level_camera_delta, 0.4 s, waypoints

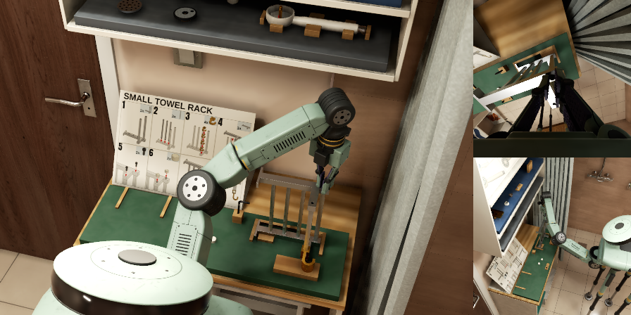R 235 1094 1050, 0 100 0, 80 0 -60, 9. Base. Camera 1375, 1 69 72, 100 -1 0

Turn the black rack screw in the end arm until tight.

R496501505500613500491 B500500500
